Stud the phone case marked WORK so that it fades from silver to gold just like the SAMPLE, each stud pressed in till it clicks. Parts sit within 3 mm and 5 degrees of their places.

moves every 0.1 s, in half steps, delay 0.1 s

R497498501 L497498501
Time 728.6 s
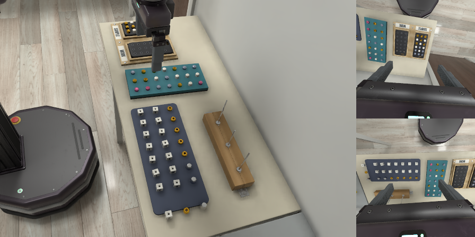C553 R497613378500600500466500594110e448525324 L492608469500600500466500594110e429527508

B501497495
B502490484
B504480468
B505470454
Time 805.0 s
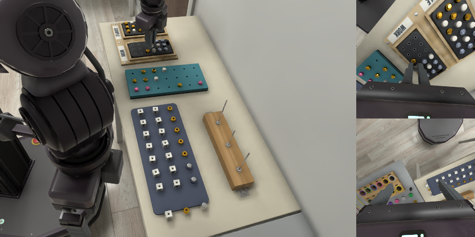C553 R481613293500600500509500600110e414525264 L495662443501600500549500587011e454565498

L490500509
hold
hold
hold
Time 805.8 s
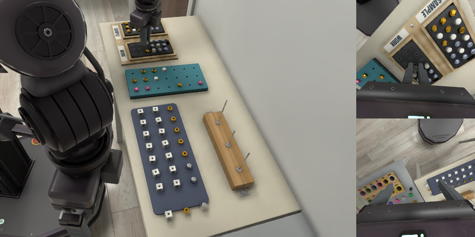C553 R481613293500600500509500600110e414525264 L492665447500600500548500588011e450566501

L500514500e511498494
L498508499500500500500
L498506499
hold
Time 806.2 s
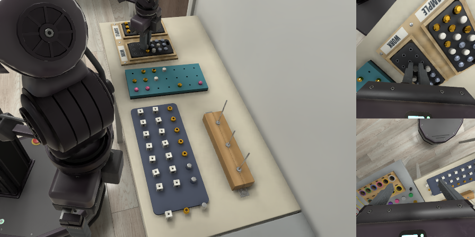C553 R481613293500600500509500600110e414525264 L492669447500600500548500588011e452566500

hold
hold
L497502501500500500510
hold
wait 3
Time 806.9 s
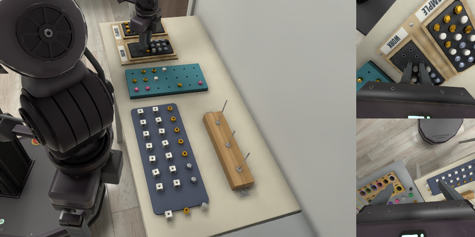C553 R481613293500600500509500600110e414525264 L492669447500600500548500588021e452567500

hold
L498490499
L498474499
L510470485
L529482458500502500500
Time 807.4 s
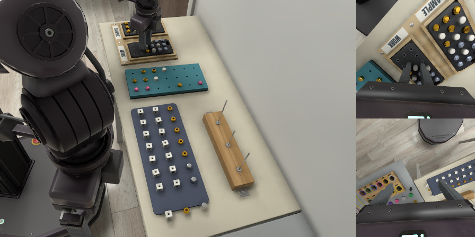C553 R481613293500600500509500600110e414525264 L492667447500600500548500588021e451566500

L544492436
L553496424500502500500
L555498419500502500500
L555498419500502500500e566498423
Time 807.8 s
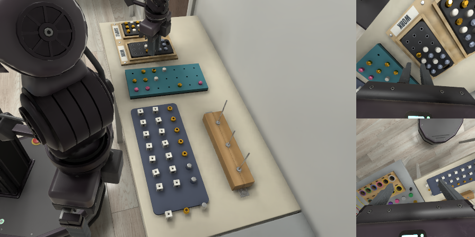C553 R481613293500600500509500600110e414525264 L500664437500600500549500587021e463566490

L555498420498504499500e558498417
L556500423
L550502427500502500500
L540504441500502500500
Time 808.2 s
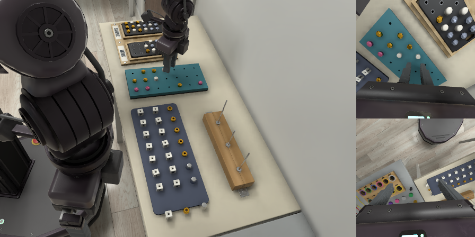C553 R481613293500600500509500600110e414525264 L514664417500600500551501586021e476566473

L528502461
L510500485
hold
hold
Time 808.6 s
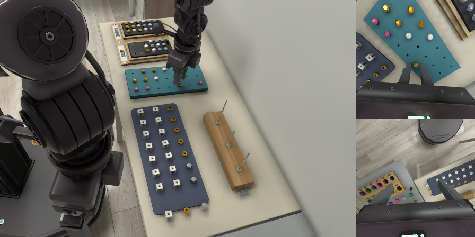C553 R481613293500600500509500600110e414525264 L521665407499600500552501586021e480567463

hold
hold
L499516502
L499532504
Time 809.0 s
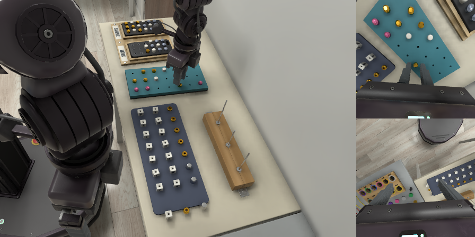C553 R481613293500600500509500600110e414525264 L521665408499600500552501586021e480567463

L499528504
L497514501
L497504501
L497502501
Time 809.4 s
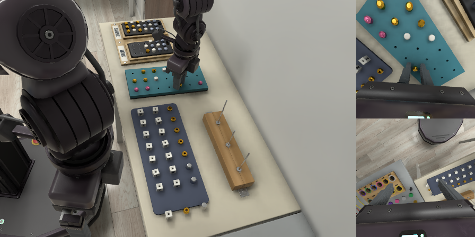C553 R481613293500600500509500600110e414525264 L521670408499600500551500586021e481570462

L497502501500502500500
L497502501500502500478
hold
hold
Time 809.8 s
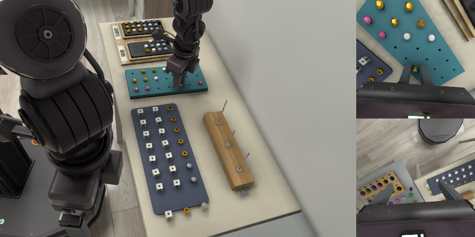C553 R481613293500600500509500600110e414525264 L521670408500600500552500585021e481570462

hold
hold
hold
L497492501
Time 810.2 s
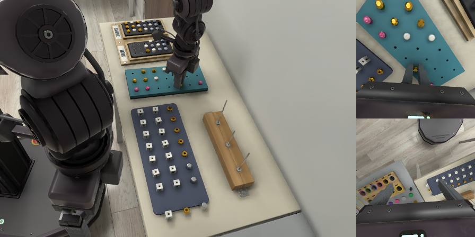C553 R481613293500600500509500600110e414525264 L521670408500600500552500585011e481570462

L497474501
L486460518
L464462548500498500500e479474554
L449472575e465476579
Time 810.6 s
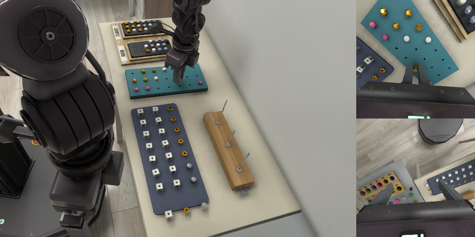C553 R481613293500600500509500600110e414525264 L519665410500600500552500585011e480568465

L439484590500496500500e452490584
L438492594e444494588
L436500593e437500580
L437502591499498502500e430498576
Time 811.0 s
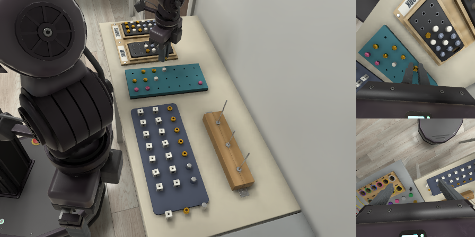C553 R481612293500600500509500600110e414525264 L506661430501600500550500587011e469564484

L437504591e422504573
L445500581500498500500e425502561
L452504569502496501500
L467504545
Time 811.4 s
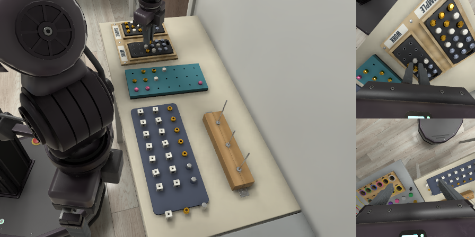C553 R481612293500600500509500600110e414525264 L495662446500600499549501587011e452564500

L486500518
L497498503
hold
hold
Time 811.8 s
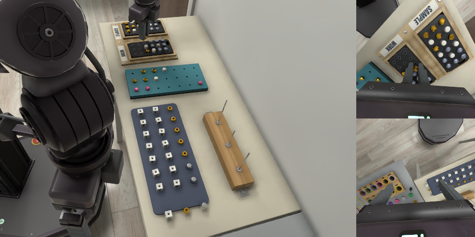C553 R481613293500600500509500600110e414525264 L491663452499600500548500588011e446565503

hold
L499516502
L499532502
L498528499
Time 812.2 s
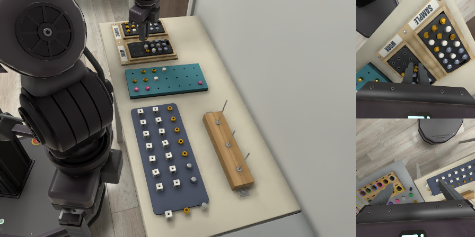C553 R481613293500600500509500600110e414525264 L490665453499600500548500588011e446565503

L498514499
L498506499
L498504499
L497504501
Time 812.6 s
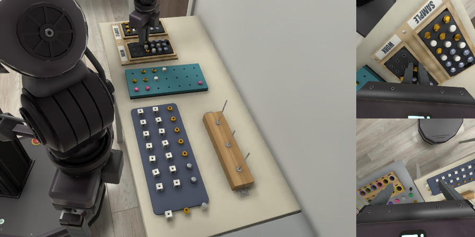C553 R481613293500600500509500600110e414525264 L491669452499600500548500588011e447567503

hold
hold
L499502502500500500510
hold
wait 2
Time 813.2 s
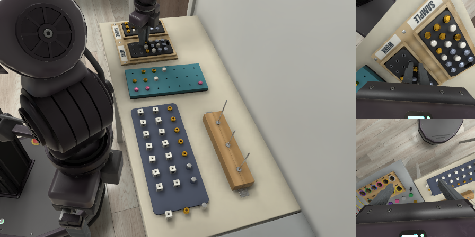C553 R481613293500600500509500600110e414525264 L491669452500600500548500588011e447567503

hold
hold
L496490500
L496476500
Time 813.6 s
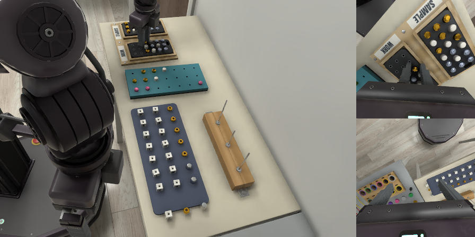C553 R481613293500600500509500600110e414525264 L491669453500600500548500588021e447567503

L508470484
L523480457500502500500
L535492438500504500500
L544496427e574490443
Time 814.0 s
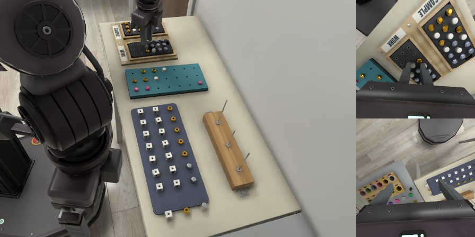C553 R481612294500600500509500600110e414525264 L493664449500600500548500588021e450566501

L545498423500502500500
L543500422500504500500
L538504431
L533502442498502499500
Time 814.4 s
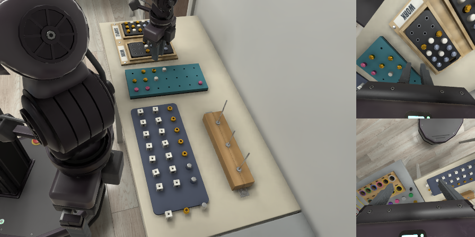C553 R481613293500600500509500600110e414524264 L504664430499600500551500586021e466565488

L522502461499502497500
hold
hold
hold
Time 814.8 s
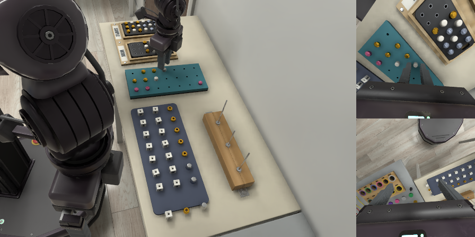C553 R481613293500600500509500600110e414524264 L508665423500600500552500586021e472566480

L497498501
L498502499
L500516500
L499530502
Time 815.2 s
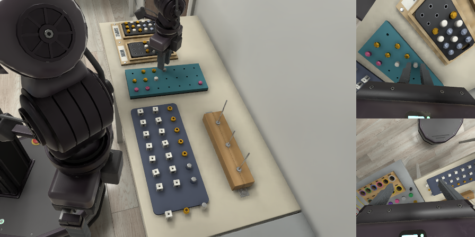C553 R481613293500600500509500600110e414524264 L508666423500600500552500586021e471566480

L497526503
L497514501
L497506501
hold
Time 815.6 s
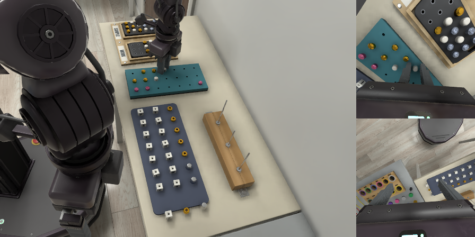C553 R481613293500600500509500600110e414524264 L508670423500600500552500586021e472569479

hold
L497502501499500502479
hold
L497502501500500500500
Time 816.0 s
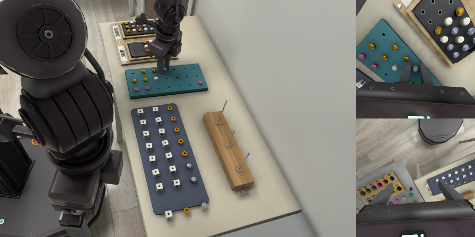C553 R481613293500600500509500600110e414524264 L508670423500600500552500586021e472569479

hold
hold
hold
L497498503
L497484503
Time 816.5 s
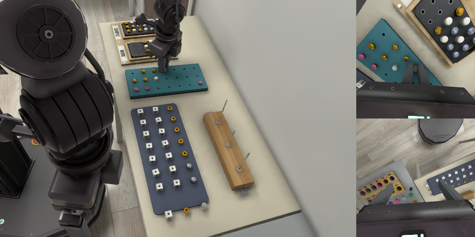C553 R481613293500600500509500600110e414524264 L508670423500600500552500586011e472569479

L494466504e497480507
L472458523500498500500e480476529
L448462544e461482549
L434478558500496500500e449488560
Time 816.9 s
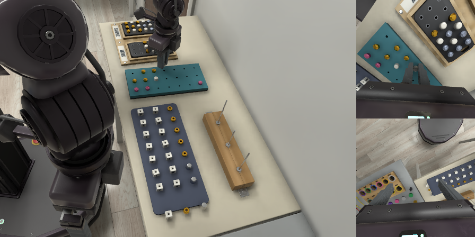C553 R481613293500600500509500600110e414525264 L506665425500600500551500586011e470565483

L430496563500496500500e443498559
L438502553500496500500e443506553
L452506541500496500500e456508536
L474502522
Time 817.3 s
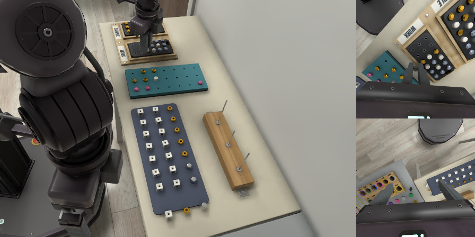C553 R481613293500600500509500600110e414525264 L492662438500600500549500587011e457564496

L489500506
hold
hold
L500516500
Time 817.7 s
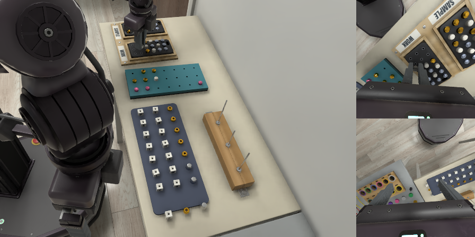C553 R481613293500600500509500600110e414525264 L488663440500600500548500588011e453565499

L499530502
L499526502
L498514499
L498508499500500500500
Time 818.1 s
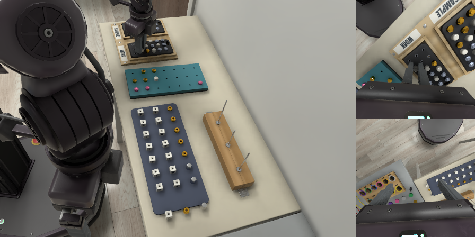C553 R481613293500600500509500600110e414525264 L489667441500600500548500588011e454567498

L497506501
hold
hold
hold
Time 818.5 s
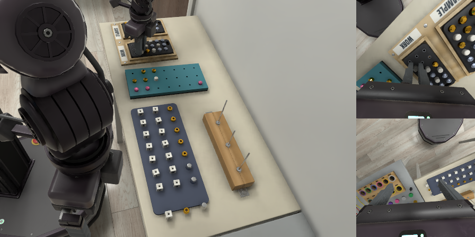C553 R481613293500600500509500600110e414525264 L489669440500600500548500588011e455567498

L497502501500500500510
hold
hold
hold
L500490500
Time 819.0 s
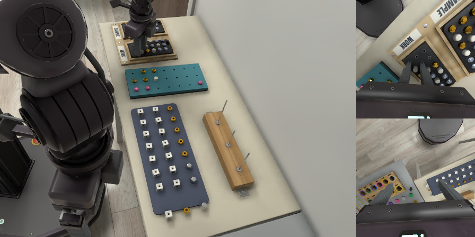C553 R481613293500600500509500600110e414525264 L489669440500600500548500588021e455567498

L500474500
L505470487
L519482462500502500500
L531494441500504500500
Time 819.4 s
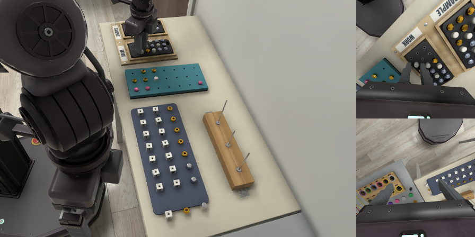C553 R481613293500600500509500600110e414525264 L490665438500600500548500588021e455566498

L539500432500504500500e562498440
L536500435500504500500e557496443
L529500447500504500500e544500448
L518502466
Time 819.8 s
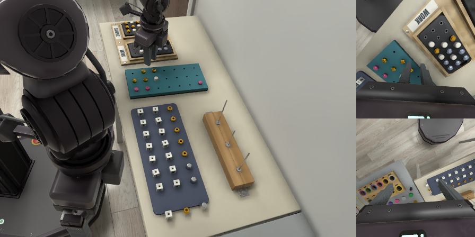C553 R481613293500600500509500600110e414525264 L497665426500600500551500586021e467566486

L505502487500502500500
hold
hold
hold
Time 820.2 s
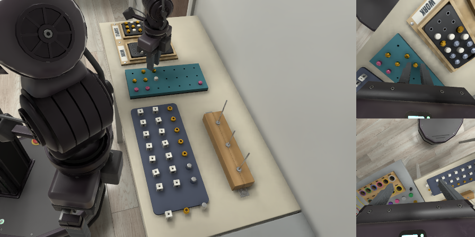C553 R481613293500600500509500600110e414525264 L500665421500600500552500585021e470566482

hold
L498516499
L498530499
L499526502
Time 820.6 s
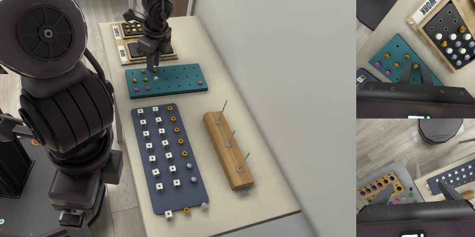C553 R481613293500600500509500600110e414525264 L500668421500600500552500585021e471567481

L499514502
L497506501
hold
hold
